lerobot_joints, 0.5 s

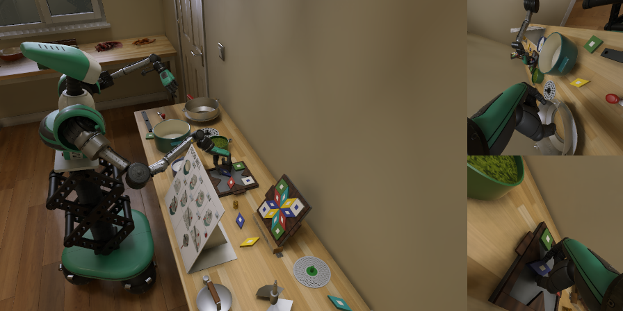R joints 51 37 -42 87 14 -78 21, 630 -312 29, 0 -45 -89, 100 1 0, 17, tips 15 25 125, 15 69 125, 6 45 63, -10 43 56, -22 42 51. L joints 50 64 -25 95 104 -79 -85, 533 308 176, 46 -4 -89, 9 100 0, 28, tips 15 -17 124, 15 -77 125, 6 -44 74, -10 -40 66, -21 -39 60. Torso joints 235. Base. Camera 239 -1562 1073, 27 76 -59, 94 -34 -2
{"right_j1.pos": 50.7, "right_j2.pos": 37.1, "right_j3.pos": -41.7, "right_j4.pos": 86.6, "right_j5.pos": 14.2, "right_j6.pos": -78.0, "right_j7.pos": 20.8, "right_grip.pos": 18, "right_thumb_x.pos": 15.3, "right_thumb_y.pos": 24.6, "right_thumb_z.pos": 124.5, "right_index_x.pos": 15.2, "right_index_y.pos": 68.7, "right_index_z.pos": 125.4, "right_middle_x.pos": 6.4, "right_middle_y.pos": 45.3, "right_middle_z.pos": 62.7, "right_ring_x.pos": -10.1, "right_ring_y.pos": 43.1, "right_ring_z.pos": 55.6, "right_little_x.pos": -21.9, "right_little_y.pos": 41.8, "right_little_z.pos": 50.9, "left_j1.pos": 49.9, "left_j2.pos": 64.5, "left_j3.pos": -25.1, "left_j4.pos": 95.3, "left_j5.pos": 103.9, "left_j6.pos": -78.6, "left_j7.pos": -85.2, "left_grip.pos": 30, "left_thumb_x.pos": 15.1, "left_thumb_y.pos": -16.8, "left_thumb_z.pos": 124.4, "left_index_x.pos": 14.7, "left_index_y.pos": -76.8, "left_index_z.pos": 125.1, "left_middle_x.pos": 6.3, "left_middle_y.pos": -43.5, "left_middle_z.pos": 74.1, "left_ring_x.pos": -9.9, "left_ring_y.pos": -40.3, "left_ring_z.pos": 66.2, "left_little_x.pos": -21.4, "left_little_y.pos": -39.1, "left_little_z.pos": 59.8, "t1.pos": 235.3, "forward.pos": 0.0, "left.pos": 0.0, "turn_left.pos": 0.0}

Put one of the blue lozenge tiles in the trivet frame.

{"right_j1.pos": 50.7, "right_j2.pos": 36.8, "right_j3.pos": -41.8, "right_j4.pos": 86.4, "right_j5.pos": 14.0, "right_j6.pos": -77.9, "right_j7.pos": 21.0, "right_grip.pos": 23, "right_thumb_x.pos": 15.1, "right_thumb_y.pos": 21.2, "right_thumb_z.pos": 124.5, "right_index_x.pos": 14.8, "right_index_y.pos": 72.1, "right_index_z.pos": 125.5, "right_middle_x.pos": 6.5, "right_middle_y.pos": 44.6, "right_middle_z.pos": 62.5, "right_ring_x.pos": -10.2, "right_ring_y.pos": 43.4, "right_ring_z.pos": 55.3, "right_little_x.pos": -21.3, "right_little_y.pos": 41.2, "right_little_z.pos": 51.0, "left_j1.pos": 49.9, "left_j2.pos": 64.5, "left_j3.pos": -25.1, "left_j4.pos": 95.2, "left_j5.pos": 103.9, "left_j6.pos": -78.6, "left_j7.pos": -85.3, "left_grip.pos": 29, "left_thumb_x.pos": 15.2, "left_thumb_y.pos": -16.8, "left_thumb_z.pos": 124.4, "left_index_x.pos": 14.7, "left_index_y.pos": -76.8, "left_index_z.pos": 125.1, "left_middle_x.pos": 5.8, "left_middle_y.pos": -43.4, "left_middle_z.pos": 74.6, "left_ring_x.pos": -9.9, "left_ring_y.pos": -40.4, "left_ring_z.pos": 66.5, "left_little_x.pos": -21.5, "left_little_y.pos": -39.2, "left_little_z.pos": 60.2, "t1.pos": 235.3, "forward.pos": -0.1, "left.pos": 0.0, "turn_left.pos": 0.0}
